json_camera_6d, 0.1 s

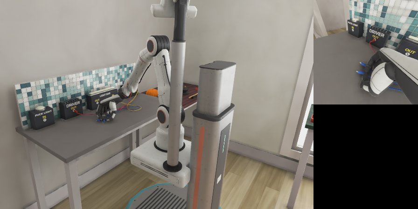R -340 110 1465, -15 99 -9, -95 -12 27, 0, tips 25 53 154, 27 77 157, 9 62 96, -14 58 86, -30 58 78. Base. Camera 615, 2 -94 -35
{"arm": {"position": [-0.340, 0.110, 1.465], "rotation": [-0.259, -0.122, -0.958, -0.955, -0.118, 0.273], "gripper": 0.000, "thumb": [0.025, 0.053, 0.154], "index": [0.027, 0.077, 0.157], "middle": [0.009, 0.062, 0.096], "ring": [-0.014, 0.058, 0.086], "little": [-0.030, 0.058, 0.078]}, "base": [0.000, 0.000, 0.000]}

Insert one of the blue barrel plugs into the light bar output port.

{"arm": {"position": [-0.340, 0.110, 1.465], "rotation": [-0.258, -0.122, -0.958, -0.955, -0.118, 0.272], "gripper": 0.000, "thumb": [0.026, 0.060, 0.152], "index": [0.028, 0.069, 0.153], "middle": [0.009, 0.062, 0.092], "ring": [-0.014, 0.059, 0.082], "little": [-0.030, 0.058, 0.076]}, "base": [0.000, 0.000, 0.000]}
